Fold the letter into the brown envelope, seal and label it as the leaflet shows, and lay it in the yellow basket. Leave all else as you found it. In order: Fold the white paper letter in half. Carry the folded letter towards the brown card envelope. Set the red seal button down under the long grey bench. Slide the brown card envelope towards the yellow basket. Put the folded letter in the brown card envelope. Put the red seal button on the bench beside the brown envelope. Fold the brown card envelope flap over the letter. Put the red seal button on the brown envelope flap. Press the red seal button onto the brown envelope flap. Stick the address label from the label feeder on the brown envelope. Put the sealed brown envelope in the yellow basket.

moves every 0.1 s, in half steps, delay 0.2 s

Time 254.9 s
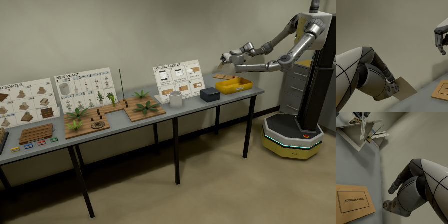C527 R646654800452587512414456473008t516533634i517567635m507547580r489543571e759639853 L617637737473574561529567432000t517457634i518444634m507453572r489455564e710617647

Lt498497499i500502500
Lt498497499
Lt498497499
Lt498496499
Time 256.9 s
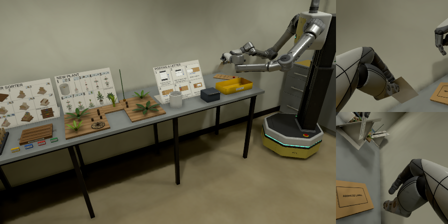C527 R647654802452587512414456473008t516533634i517567635m507547580r489543571e766649840 L618637740473574561529567432000t517457634i518444635m507453571r489455564e711618650

L502504524502492501500t498495498
L502512549505484503500t498494499i501504499
L501522576505476505500t498494498
L501528595506470507500t498494499
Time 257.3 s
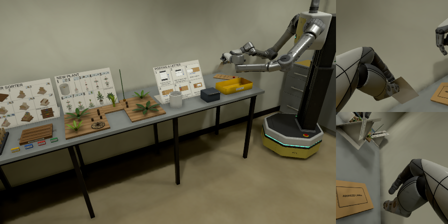C527 R647654802452587513414456473008t516533634i517567635m507547580r489543571e766649840 L618638741472574561531568433000t517457634i518444635m507453572r489455564e711619651

L504530604508466506500t498495498i501505498
L510532605507464502500t498495498
L522532602502462500500t498494498
L533530597499462496500t498494498
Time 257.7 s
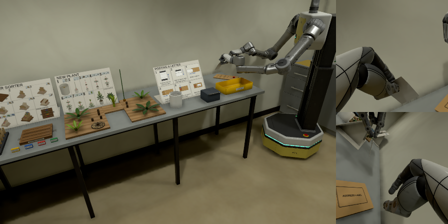C527 R647654802452587513414456473008t516533634i517567635m507547580r489543571e766649840 L617643757460570558540571442000t517457634i518444636m507453571r489455564e714629662

L544532590498462490500t498494498
L546538581495464489500t498495498
L542550566493470489500t498495498e495516569
L533558547494478491500t498495499e509526566
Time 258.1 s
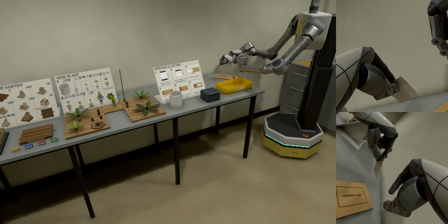C527 R647653802452587513414456473008t516533634i517567635m507547580r489543571e766649840 L622651780446571545558570458000t517457634i519444635m507453571r489455564e711631673

L519554526497488495500t498494499e516524546
L509542510t498494499i500505499e515518527
L502522501t498494498e507508513
L501506498t498495498
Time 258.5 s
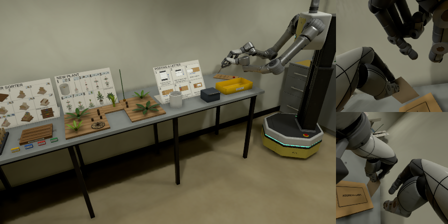C527 R647654802452587512414456473008t516533634i517567635m507547580r489543571e766650840 L628663790445576534568565466000t517457634i519444635m507453571r489455564e712636685

Lt498495498i501506498
Lt498494498i501505498
Lt498494498
L498502500502502501500t498493498
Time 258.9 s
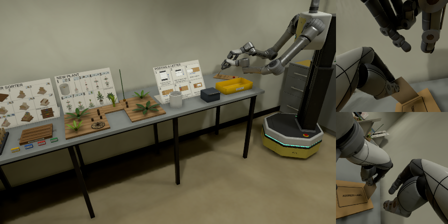C527 R647654802452587512414456473008t516533634i517567635m507547580r489543571e766649840 L628666790445576534568565466000t517457635i518444636m507453571r489455564e713637687

L496508501504504501500t498494498
L500510498t498494498
L507508496t498494498
L516512492t498494498
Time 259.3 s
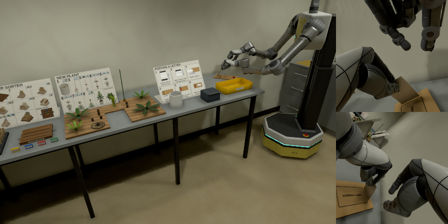C527 R647654802452587512414456473008t516533634i517567635m507547580r489543571e766649840 L627667790445576535568565466000t517457634i518444635m507453571r489455564e714638687

L522514488t498494498
L522516488t498494498
L520516489t498494498
L518518491500502500500t498494498
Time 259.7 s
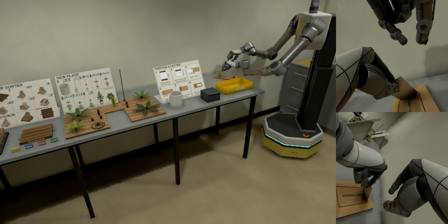C527 R647654802452587512414456473008t516533634i517567635m507547580r489543571e766649840 L630670788445575536568565466000t517457634i518444635m507453571r489455564e716640685

L516520492t498494498
L513516493t498494498
L511514493t498494498e504502499
L507510496t498494498
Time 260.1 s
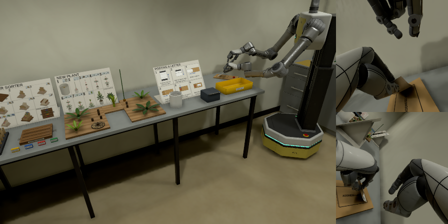C527 R647654802452587512414456473008t516533634i517567635m507547580r489543571e766649840 L633674787445575536567565465000t517457634i518444635m507453571r489455564e720642684

L506504499t498494498
L504502499t498494498
Lt498494498
Lt498494498
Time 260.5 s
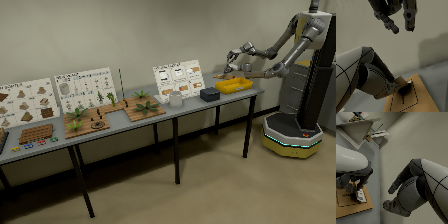C527 R647654802452587512414456473008t516533634i517567635m507547580r489543571e766649840 L635677786445575536567565465000t517457634i518444635m507453571r489455564e721643683

Lt498494498
R498500499500498498500 Lt498494498
R481508499500494492500 L502496500500498500500t498494498
R462518495500490484500 L500496502500496500500t498494498
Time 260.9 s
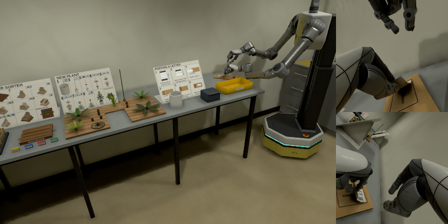C527 R647654802452587512414456473008t516533634i517567635m507547580r489543571e766649840 L635677785445575536567565465000t517457634i518444635m507453571r489455564e721643683

R443526494498484476500 L500498502500496500500t498494498
R432532493496480470500 L500498500500496500500t498494498
R428534492496478468500 Lt498494498
R429534489498478468500 L502498500t498494498
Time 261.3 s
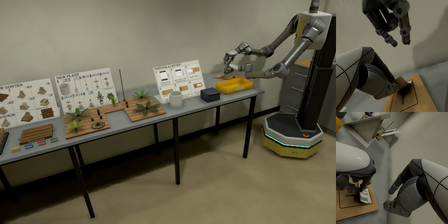C527 R638659801464593508412468466008t516533634i517567635m507547580r489543571e757643842 L635677786445576535568565467000t517457634i518444635m507453571r489455564e721643684

R433536488498478468500 Lt498494498
R442540484496480470500 Lt498494498
R465550476497482472500 Lt498494498
R487558472496486478500 Lt498495498
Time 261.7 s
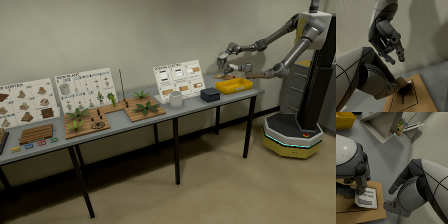C527 R623668799487599503413490452008t516533634i517567635m507547580r489543571e736626841 L635677786444576535568565468000t517457634i518444635m507453571r489455564e721643684

R504556476498490486500 Lt498495498
R513546484 Lt498494498
R513530493 Lt498494498
R508518498 Lt498494498
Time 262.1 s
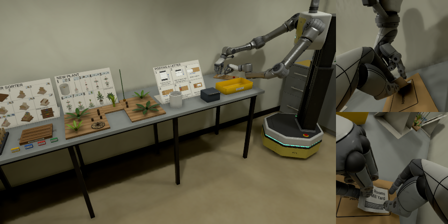C527 R621681793501600501417501444008t516533634i517567635m507547580r489543571e725616828 L634677785444576535568565468000t517457634i518444635m507453571r489455564e722643684

R504510501 Lt498494498
R504510501 Lt498494498
Rt500501500 Lt498494498
Lt498494498
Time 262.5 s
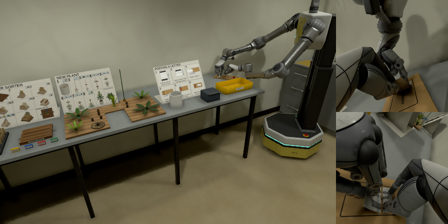C527 R622684793500600501417501444008t516533634i517567635m507547580r489543571e725617826 L635677786444576535568565468000t517457634i518444635m507453571r489455564e722643684

Lt498494498
Rt500502500i499502501 Lt498494498
Lt498494498
Ri499503501 Lt498494498
R505510503 L500496500498500499500t499496499i501503499
L498494500494500491500t499499500i500501500
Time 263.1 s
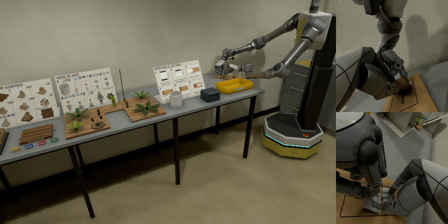C527 R621684793500600501417501444008t516532635i517566635m507547580r489543571e725617826 L635677786444575535568565468000t517457634i518444635m507453571r489455564e721643684

Rt500503499i499504501 L496494501490500484500t500501500i500499500
L497496503489500480500
L497496503489500480500t500501500i500499500
Rt500501500i499505501 L497496503489500480500t500502500i500498500
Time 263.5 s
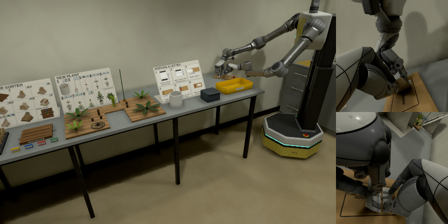C527 R621684793500600500417500444008t516533635i517567635m507547580r489543571e725616826 L634677786449580532572560465000t517457635i518443636m507453571r489455564e719641684

Rt500499500 L499496502487500481500t499504500i499496500
Ri499506501 L502496500t499509500i499492500m500500502r500501503
Rt500498500 Lt498513499i498489500m500500506r500501505
Rt500498501 L505496497t498514499i499490500r500501505
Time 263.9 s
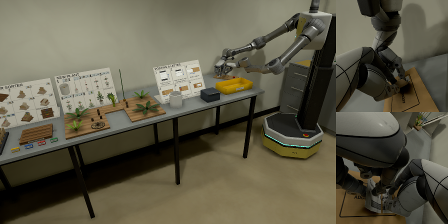C527 R621684793500600500417500444005t516535634i517566635m507547580r489543571e725617826 L634677786462589524580545460000t517461634i518441635m507453572r489455564e711635684

Ri499507502 L510494498t498512499m500500505r500501504
Rt500498501i499508502 L512494497r500501503
L510494498m500500502
Rt500498500 L507496496t500499500
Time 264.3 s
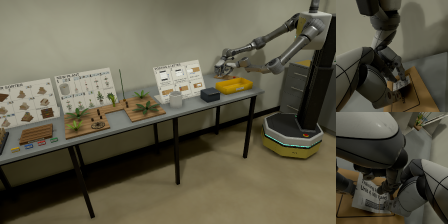C527 R621684792500600500417500444006t516534634i517567635m507547580r489543571e725617826 L634677785463590524580544460015t515473633i517430635m507453578r489456570e711634684

L504500499t501494501m500500501
Ri498506501 L504500499t501493501
L504500499
Rt500499501i498507501 L506500499
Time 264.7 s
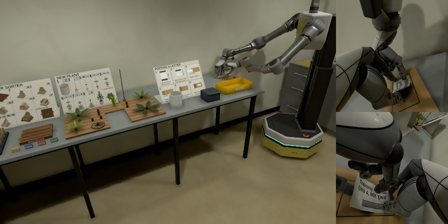C527 R621684793500600500417500444008t516533634i517567635m507547580r489543571e725617826 L636677785462590524580544460017t515474634i517430635m507453580r489457571e711634683

L506498499
L506498499
L504500499
L505500497
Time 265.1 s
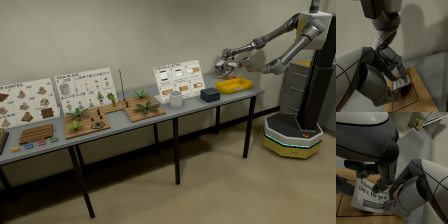C527 R621684793500600500417500444008t516534634i516568635m507547580r489543571e725617826 L637677784462590524580544460012t515469634i517430635m507453580r489457571e712635682

L507500496e497496495
L509500496
Rt500498500i499505501 L509498496
L507498496
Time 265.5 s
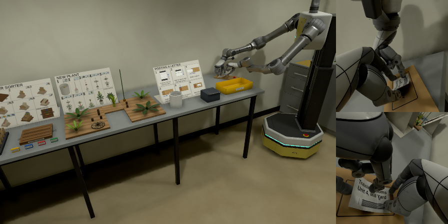C527 R621684793500600500417500444008t516534635i516568635m507547580r489543571e725617826 L638677783462590524580544460012t515469634i517430635m507453580r489457571e712635681

hold
hold
L500500502
hold
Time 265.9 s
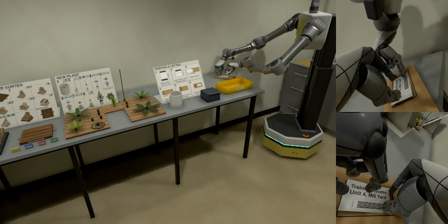C527 R621684793500600500417500444008t516533634i516568635m507547580r489543571e725617826 L639677783462590524580544460012t515469634i517430635m507453580r489457571e712635680

hold
L499502502
Ri499505502
hold
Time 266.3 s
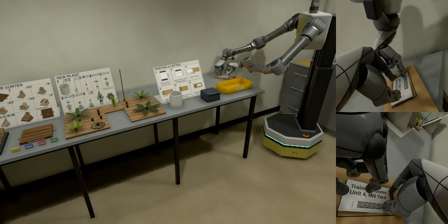C527 R621684793500600500417500444008t516533634i516568635m507547580r489543571e725617826 L639677783463590524580544460012t515469634i517430635m507453580r489457571e712635680

hold
Rt500501500
Lt500501500i500499500
L505490497500500498500t499505500i499495500
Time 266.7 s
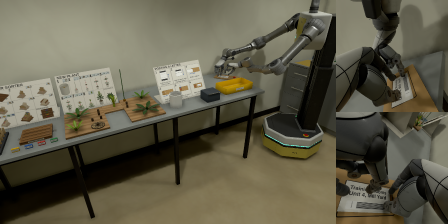C527 R621684792500600500417500444009t516532635i516567636m507547580r489543571e725617826 L639677783462590524580544460012t515469634i517430635m507453580r489457571e712635680

L511476493t499507500i500493500
Ri498506501 L521476484503502487500
L531488476505506470500i500497500
Ri499506500 L537500468504510460500
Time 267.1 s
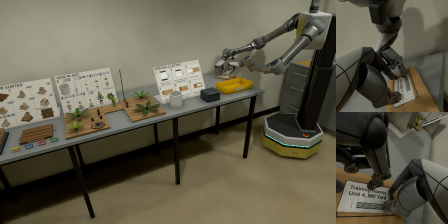C527 R621684792500600500417500444008t516533634i517567636m507547580r489543571e725617826 L640674782464590524581543460020t514475634i516424635m507453580r489457571e712634679

L541508467505512455500e468442448
L539510467505512455500
L538512470504512458500
L530510474503510462500
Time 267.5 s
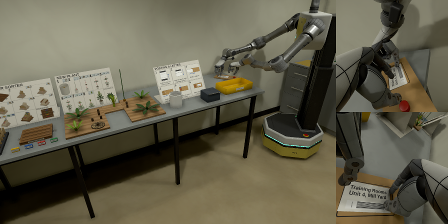C527 R621684793500600500417500444008t516534634i516568635m507547580r489543571e725617826 L650675776493595530587520456022t514476634i517423635m507453580r489457571e708626668

L524506479503508470500
L515504488501506481500
Rt500499500
hold
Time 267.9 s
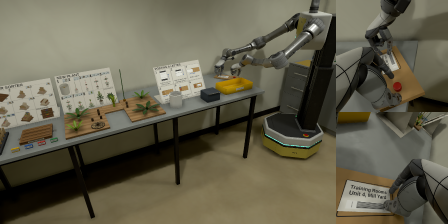C527 R621684793500600501417500444008t516534634i516568635m507547580r489543571e725617826 L656677770517593532587501450022t514476634i516423635m507453580r489457571e704616661

Ri499504501
Rt500502500i499502501
Rt501507498i501495499m500500498r500501498 L498506507
Rt501512497i502490497m500500496r500500497 L493516514
Rt501510497r500500497 L492522517
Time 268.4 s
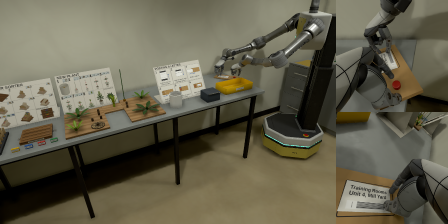C527 R621684792500600500417500444008t516534634i516568635m507547580r489543571e725617826 L657677770519593532586499450022t514476634i516423635m507453580r489457571e703614661

Rt499494501i499502501m500500502r500500502 L493522514
Rt498489503i498508503m500500502 L498520509500500500500
Rt498487504i498511504m500500502 L501514504
Rt498489503i498511503m500500501 L500508502
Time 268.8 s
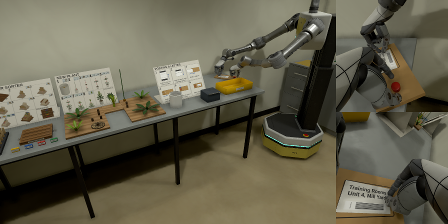C527 R621684793500600500417500444000t518543631i518560633m507547577r489543569e725617826 L655682773520593532586499449022t514476634i516423635m507453580r489457571e702616664

Rt498490502i498511503
Rt498491501i498511502
hold
Rt499494501i498510502 Lt501498500
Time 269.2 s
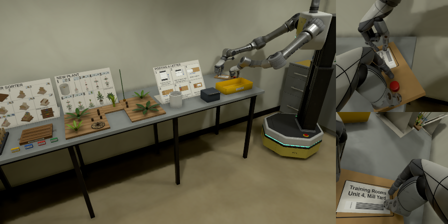C527 R621684793500600501417500444005t516535634i517565635m507547580r489544572e725617826 L655683773520593532586499449023t514477634i516423635m507453580r489457571e703617665

Ri498510502 L502502501t501495500i500504500
Rt499497501 L504502501t501494500i500505500
hold
Rt500499500 Lt501495500i500505500
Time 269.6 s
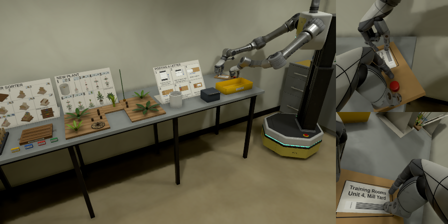C527 R621684793500600500417500444011t515530635i517567635m507547580r489544572e725617826 L655683773520593532586499449022t514477634i516423635m507453580r489457571e703617665

Rt500501500 Lt501495500i499500500
Lt501495500
Rt500502500 Lt501494500
Rt500502500 Lt501494500
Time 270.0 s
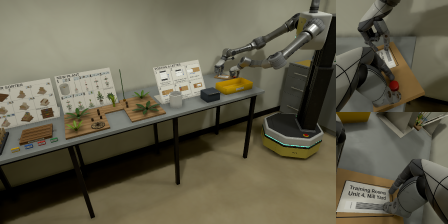C527 R621684793500600500417500444012t515529635i516568636m507547580r489544572e725617826 L655683773520593532586499449016t515472635i516426636m507453580r489457571e703617665

Rt501503500i499509501 Lt501494500
Rt501503499 Lt501493500
Rt501504499i499508500 Lt501493499
Rt501504499 Lt501492499
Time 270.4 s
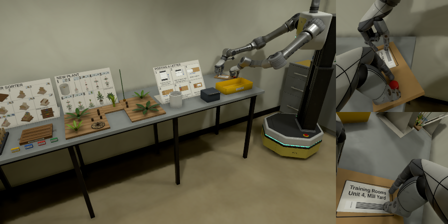C527 R622684793500600501417500444011t515530635i516568636m507547580r489544572e725617826 L655683773520593532586499449013t515468635i516426636m507453580r489457571e703617665

Lt501494498i501504499
Rt501503499i499505501 Lt502487496i502512497m500500498r500499498
Ri499504501 Lt502480493i503518495m500500496r500500497
Ri499500501 L500500500t502478492i502518494r500500497
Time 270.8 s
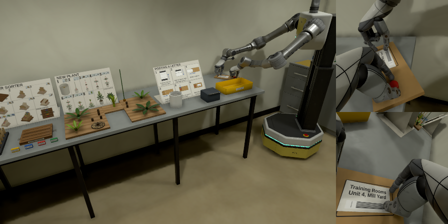C527 R622684793500600501417501444011t516532634i516571635m507547580r489544572e725617826 L655683773520593531586499449010t516465635i516426636m507453580r489457571e703617665

Rt500503500i499500501 Lt502478492i502516495m500500497r500500497
Rt500501500i499500501 Lt502479492m500500497r500500497
Rt500499501i500500501 Lt502479493m500500497r500500497
Lt502479493m500500497r500499497
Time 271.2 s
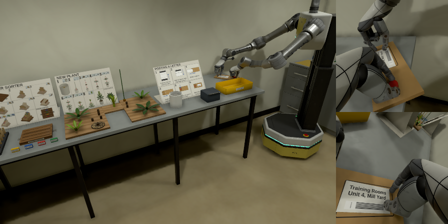C527 R621684793500600500417500444008t516535634i516571636m507547580r489544572e725617826 L655683773520593532586499449005t516463634i516431634m507453576r489457568e703618665

Rt500498500i500499500 Lt502479493m500500497r500499497
Rt500499500 Lt502479493m500500497r500499497
Lt502479493m500500497r500499497
Ri500499500 Lt502479493m500500497
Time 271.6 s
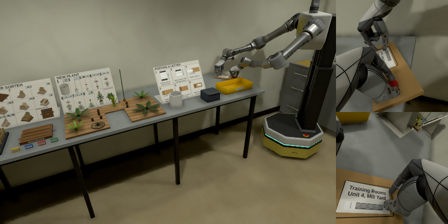C527 R621684793499600500417500444008t516535634i516570636m507547580r489544572e725617826 L655683773520593532586499449005t516463634i517431634m507453572r489456564e703618665

Rt500499500i500498500 Lt502479492m500499498r500499499
R507504502 Lt502479492m500499498r500499499
R509498502 Lt502479492
R522494496i500497499 Lt502479493
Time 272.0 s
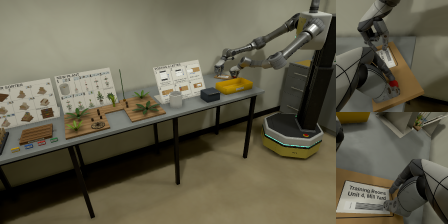C527 R621684793499600500417500444008t516534634i516570636m507547580r489544572e725617826 L655683773520593532586499449005t516463634i517431634m507452569r489455561e703618665

R539492490 Lt502479493
R552490478i501491498 Lt502479492
R560494468 Lt502478492i502513496
R554498468i500499499 Lt502480493
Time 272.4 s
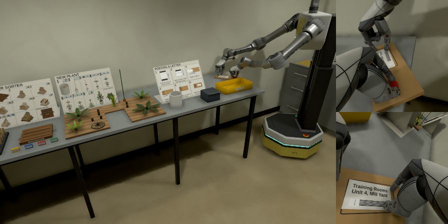C527 R623683793500600501417500444013t516533634i515577637m507547580r489544572e728620830 L655683773520593532586499449006t516464635i517432634m507452567r489454560e703617665

R550502471i500501500 Lt501485495i502512497
R540504477 Lt500491497i501507498r500499500
R529506484 Lt500491497
R516508492i500501500 Lt500491497i501507498
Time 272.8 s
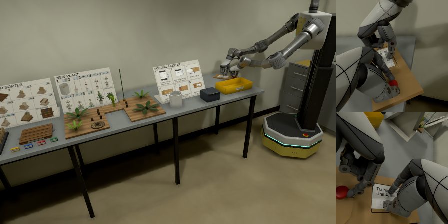C527 R634682786500600501417500444007t516533634i517566635m507547580r489544572e736629834 L655683773520593532586499449005t516462634i516431635m507452567r489454560e703618665

R510510498 Lt500491498
R504510499 Lt500491498
R504512499 Lt500491498
R502512501 Lt500491497
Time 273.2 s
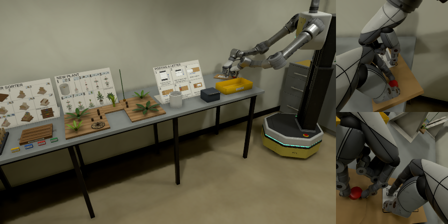C527 R639684783500600501417501444008t516533634i517567635m507547580r489544572e739631835 L655683773520593532586499449006t516463634i517430635m507452567r489453560e703618665

R501512506t500501500i500501501 Lt500491497
R500512508500500498500 Lt500491497
R499512511i499502501 Lt500492497
R499514513i499503501 Lt500492498
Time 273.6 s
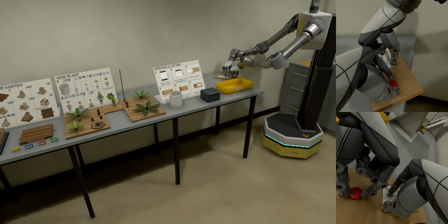C527 R639684783500600501417500444008t516533634i517567635m507547580r489544572e739631834 L655683773520593532586499449006t516463634i517430635m507452567r489453560e703618665

R499514513 Lt500492498
R499512513i499505501 Lt499492498
Lt499492497
Rt500500501 Lt499492497
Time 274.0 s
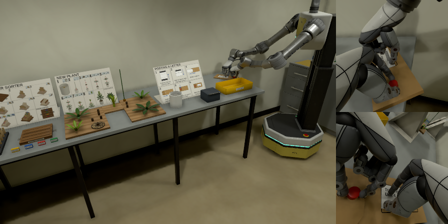C527 R638684784500600500417500444006t516534634i517565635m507547580r489544572e738630834 L655683773520593532586499449006t516463634i517429635m507452567r489453560e703618665

Ri498506502 Lt499492497
Lt499492498
R493512506i498506502 Lt499492498
R483508504t500498500i498507501 Lt499492498
R475508508 Lt499491497i501510498
